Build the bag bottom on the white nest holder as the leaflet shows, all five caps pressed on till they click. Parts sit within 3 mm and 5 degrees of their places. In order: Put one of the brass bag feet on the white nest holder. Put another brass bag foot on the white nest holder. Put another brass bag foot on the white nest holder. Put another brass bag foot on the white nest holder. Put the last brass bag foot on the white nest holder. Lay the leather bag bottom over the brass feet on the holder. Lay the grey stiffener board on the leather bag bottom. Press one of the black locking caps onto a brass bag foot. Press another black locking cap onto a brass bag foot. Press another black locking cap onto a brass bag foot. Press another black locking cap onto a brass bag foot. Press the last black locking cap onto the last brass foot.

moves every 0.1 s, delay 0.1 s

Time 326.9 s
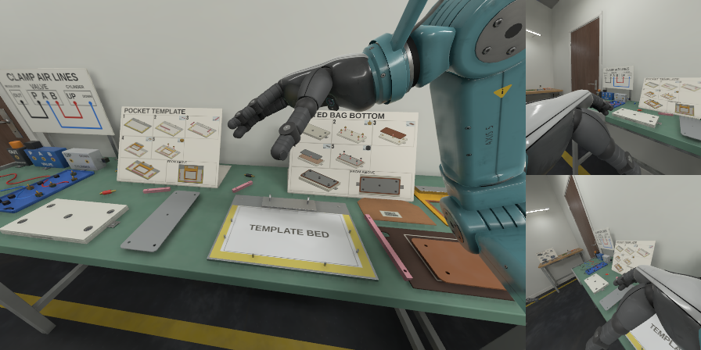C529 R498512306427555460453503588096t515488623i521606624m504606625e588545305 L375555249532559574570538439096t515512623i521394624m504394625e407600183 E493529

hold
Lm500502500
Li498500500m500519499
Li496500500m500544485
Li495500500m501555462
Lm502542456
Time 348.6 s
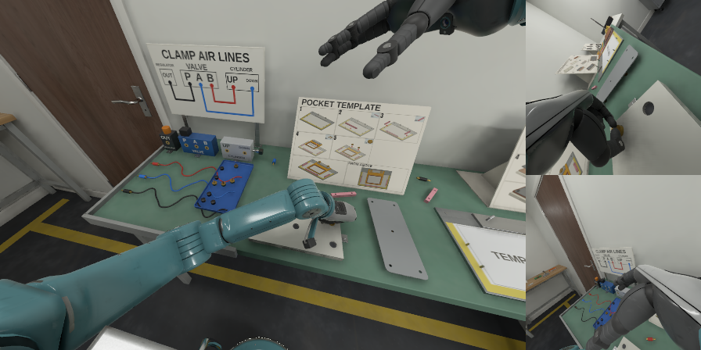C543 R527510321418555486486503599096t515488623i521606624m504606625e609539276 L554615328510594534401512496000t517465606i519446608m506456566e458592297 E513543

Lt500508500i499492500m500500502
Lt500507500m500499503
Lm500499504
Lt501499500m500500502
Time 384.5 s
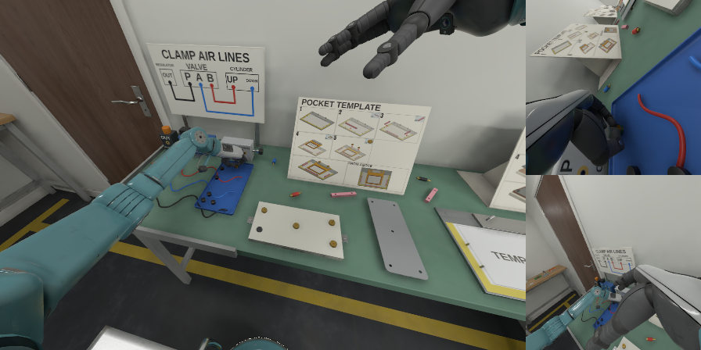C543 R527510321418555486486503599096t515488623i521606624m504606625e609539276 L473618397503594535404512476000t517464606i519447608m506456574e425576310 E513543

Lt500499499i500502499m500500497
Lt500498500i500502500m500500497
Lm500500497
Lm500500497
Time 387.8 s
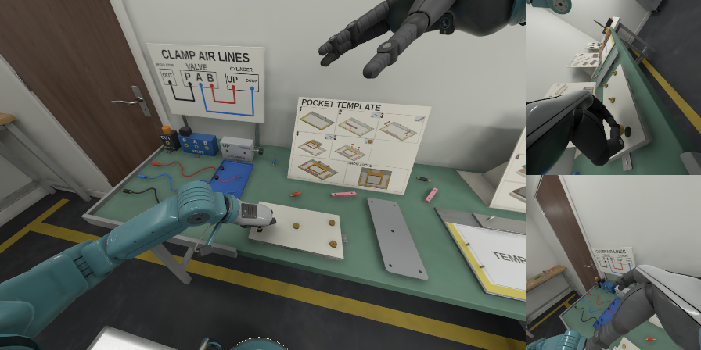C543 R527509321418555486486503599096t515488623i521606624m504606625e609539276 L498611323509594534401512493000t518463606i519448608m507455563e406593285 E513543

L500507500
L500506500
L500504500e502504496
L500503500
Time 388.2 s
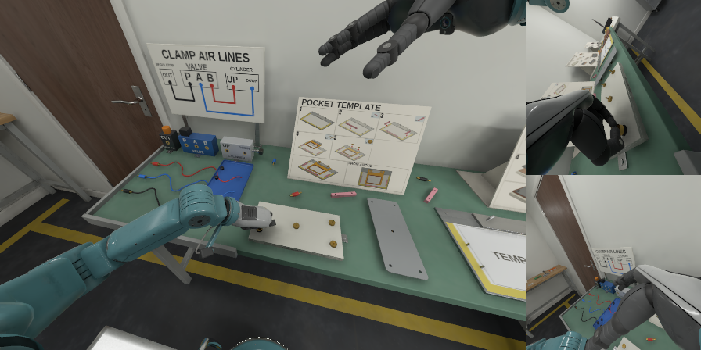C543 R527510321418555486486503599096t515488623i521606624m504606625e609539276 L498614323509594534401512493000t518463606i519448608m507455563e406594284 E513543

L500503500
L500503500
hold
hold
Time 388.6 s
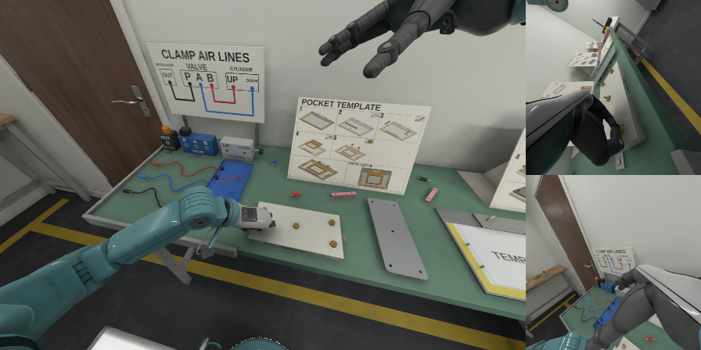C543 R527509321418555486486503599096t515488623i521606624m504606625e609539276 L498615323510594534401513493000t518463606i519448608m507455563e406595283 E513543

hold
Lt500497499i500503499
Lt500501500i500501500
Li500499500
Lt500502500i500498500
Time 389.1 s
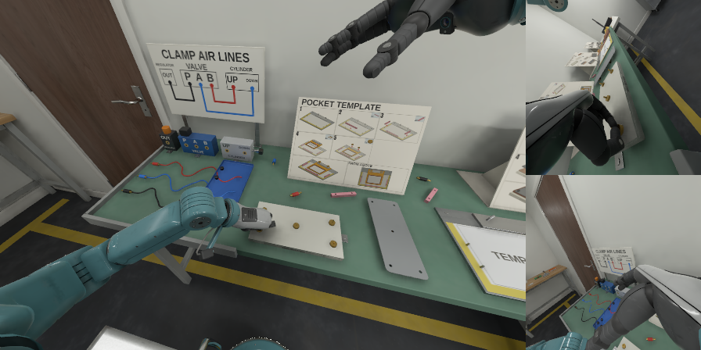C543 R527509321418555486486503599096t515488623i521606624m504606625e609539276 L498615323509594534401512493000t518463606i519448608m507455563e406595283 E513543

Lt500502500i500497500
Lt500503500i499497500
Lt500506500i499491499m500501504
Lt500504500m500501506
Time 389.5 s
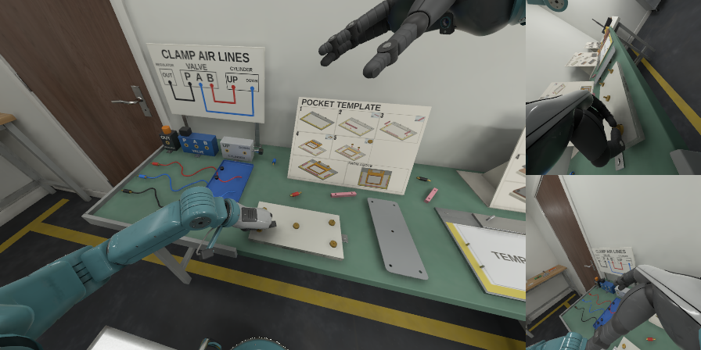C543 R527509321418555486486503599096t515488623i521606624m504606625e609539276 L498615323509594534401512493001t518466606i519445609m507455563e406595283 E513543

Lt500501500m500500506
Lm500500506
Lm500500506
hold
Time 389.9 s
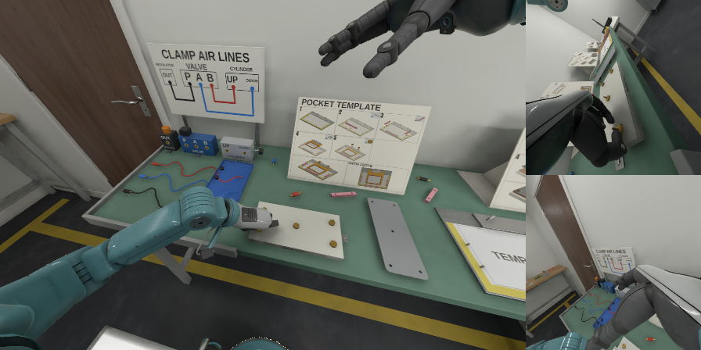C543 R527509321418555486486503599096t515488623i521606624m504606625e609539276 L498615323509594534401512493007t518469606i518437608m507456569e406595283 E513543

L500499500
L500497500
L500493500i500501500
L500490500
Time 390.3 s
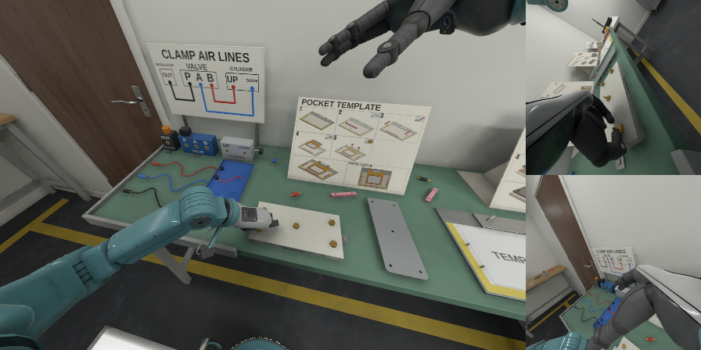C543 R527509321418555486486503599096t515488623i521606624m504606625e609539276 L498614323509594534401512493007t518468606i518437608m507456574e406594284 E513543

L500487500
L500486500
L500489500
hold
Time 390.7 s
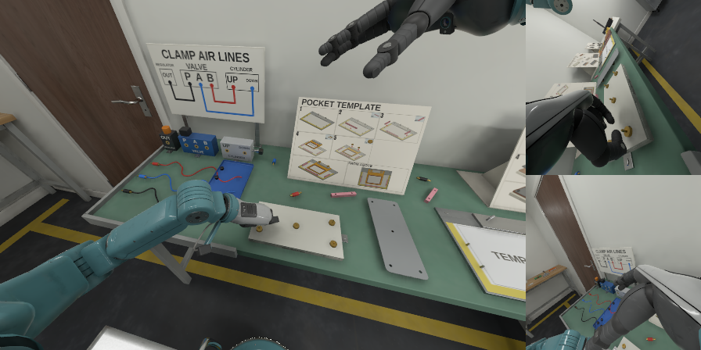C543 R527509321418555486486503599096t515488623i521606624m504606625e609539276 L498609323509593534401512493007t518468606i518438608m507456574e407593286 E513543

hold
hold
R500497499 L500497500
R500490499e500489497 L500490500e497485503
